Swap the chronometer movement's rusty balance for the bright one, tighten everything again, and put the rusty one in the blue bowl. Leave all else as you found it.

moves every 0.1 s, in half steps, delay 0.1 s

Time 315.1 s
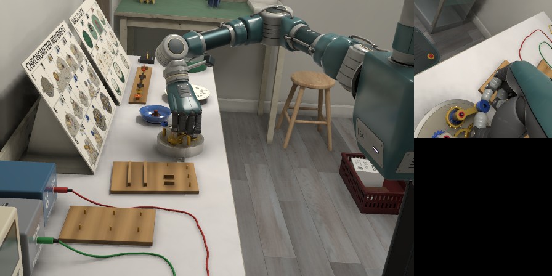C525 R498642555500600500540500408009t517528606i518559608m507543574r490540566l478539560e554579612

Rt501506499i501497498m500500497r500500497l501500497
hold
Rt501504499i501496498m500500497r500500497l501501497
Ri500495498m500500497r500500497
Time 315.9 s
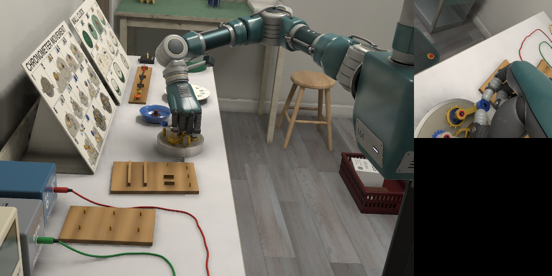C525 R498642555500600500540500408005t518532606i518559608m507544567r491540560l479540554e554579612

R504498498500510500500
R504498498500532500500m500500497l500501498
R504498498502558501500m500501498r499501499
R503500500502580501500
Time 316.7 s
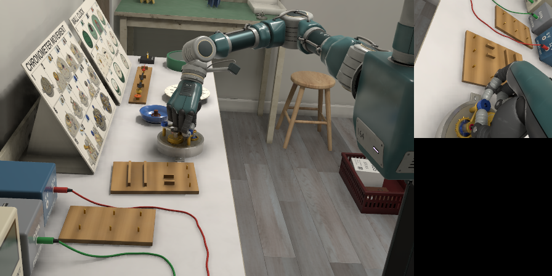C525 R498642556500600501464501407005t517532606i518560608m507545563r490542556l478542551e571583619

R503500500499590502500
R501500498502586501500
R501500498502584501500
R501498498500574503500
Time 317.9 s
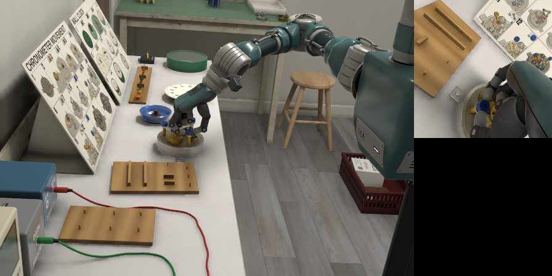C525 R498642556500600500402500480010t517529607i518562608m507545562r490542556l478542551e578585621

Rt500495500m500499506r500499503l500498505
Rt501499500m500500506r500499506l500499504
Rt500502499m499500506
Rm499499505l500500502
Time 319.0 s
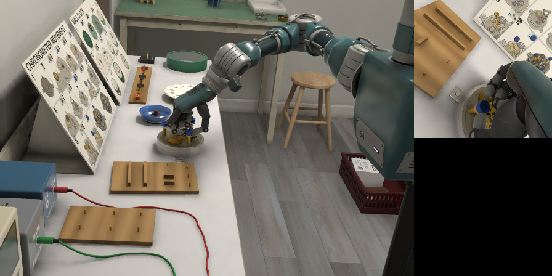C525 R498642556500600500402500479015t517526606i517568608m506544574r490540566l479540559e578585621

hold
hold
hold
R501480498
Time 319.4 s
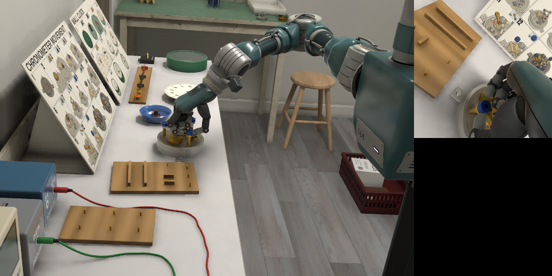C525 R498642556500600500402500479015t517526606i517568608m506544574r490540566l479539560e577585621

R501462498
R503454497
R503462497
R501478498
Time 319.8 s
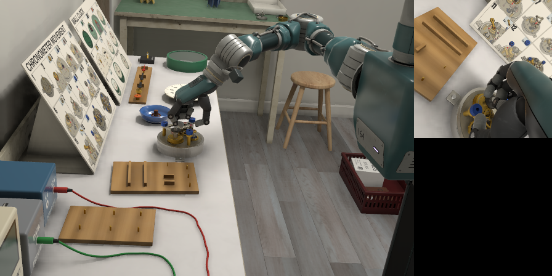C525 R498635556500600500402500479015t517526606i517568608m506544574r490540566l479539560e578585621

R501490498
hold
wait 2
Rt501499501i500501502m500500501
Rt501494509i499509511m500501512
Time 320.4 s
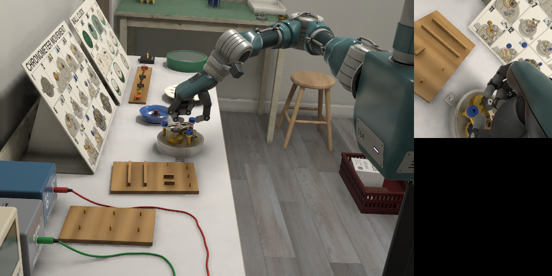C525 R498634556500600500402500479015t517526606i517568608m506544574r490540566l479539560e578584621

Rt500481517i501522517m499509532
Rt499470515i505531512m499538546
Rt501470506i505523504m501559535
Rt499483500i505510500m501544515
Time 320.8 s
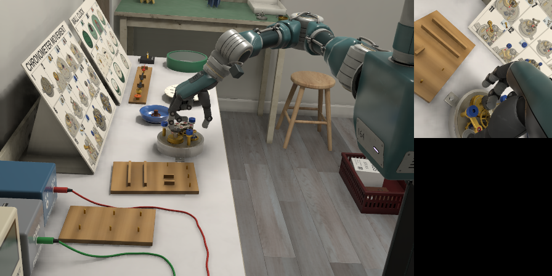C525 R498634556500600500402500479067t517501624i520598625m505567619r490540566l479539560e578584621

Rt498492499i503505499m501527501
hold
hold
hold
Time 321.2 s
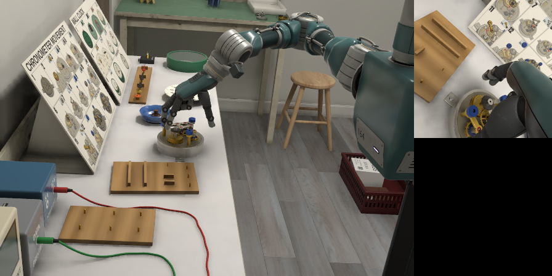C525 R498634556500600500402500479096t515488623i523606624m506606625r490540566l479539560e578584621

R503500500500486500500t500501500i500499500m500498500
R503500500500470500500t500502500i500496501m500496500
R503500500500452500500t500506501m500498500
R503500497500440500500t500506501i500495501m500497500
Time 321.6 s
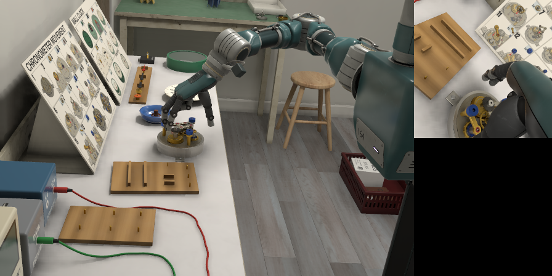C525 R498634556500600501406500466096t515490623i523603625m506604625r490540566l479539560e579585622

R503500497500434500500i500498500
R503498500500432500500t500508502i500496501m500496501r500500499l500501499
R503498500500432500500t499503500i500498500m500497500r499500500l500501500
R504500498500432500500t499504500i500496500m500495500
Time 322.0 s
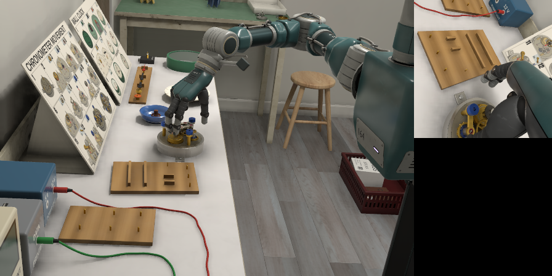C525 R498634556500600501430501428087t515498625i523599626m506600625r490540566l478539559e580585622

R503500497498432499500m500495500
R503500497498432499500t500503500i500496500m500495500
R503500497500432500500t500503500i500496500m500495500l501499500e455488485
R504500498500432500500t500503500i500494500m500495500
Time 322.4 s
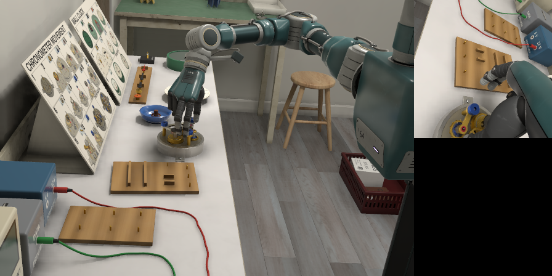C525 R498634556500600500471500404078t515501625i523594626m506594625r490540566l478540560e573584620

R501498498500434500500t500503500m500495500
R503500497500434500500t500506500i500494500m500495500
R503500497500432500500t500503500m500495500e444486473
R504500498501432498500t500505500i500494500m500495500
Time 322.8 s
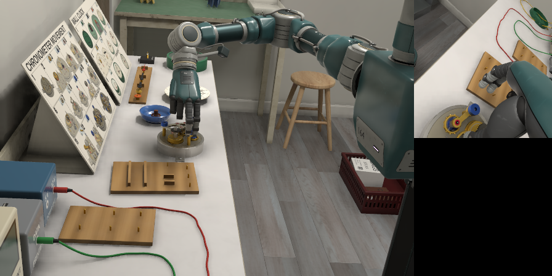C525 R498634556500600500518500402066t515506625i523587626m506588625r490540566l479539560e563582616

R501498498501434498500t500508500m500495500
R503500497500434500500t500505500i501496500m500495500
R503500497500432500500t500503500i501495500m500495500
R504500498500432500500t500505500i500495500m500495500
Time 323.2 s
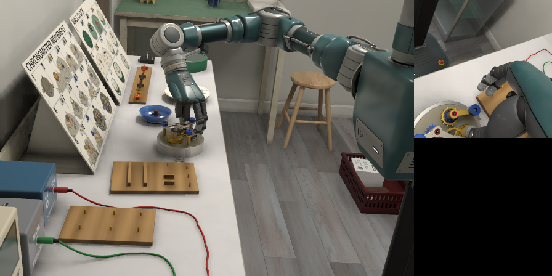C525 R499634556500600500561500420054t515513625i524581626m506581625r490540566l479539560e552580610

R503500497501434498500t500509500i500495500m500495500e454494465
R504500495503434500500t500506500i500494500m500495500
R503500497502434501500t500504500i500494500m500495500
R505500497500434500500t500504500i500494500m500495500e470492471
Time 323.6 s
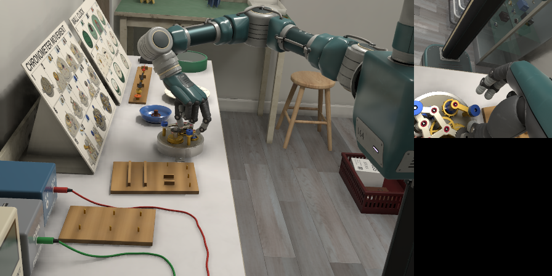C525 R499634555500600500590500457040t515520625i524574626m506575625r490540566l479539560e543579604

R503500497501444498500t500505500i500494500m500495500
R503498497501458498500t500505500i500496500m500495500
R503498497500478500500t500505498i500497499m500498499r500500499
Rt501512497i499494498m500495498r500500497l500500498
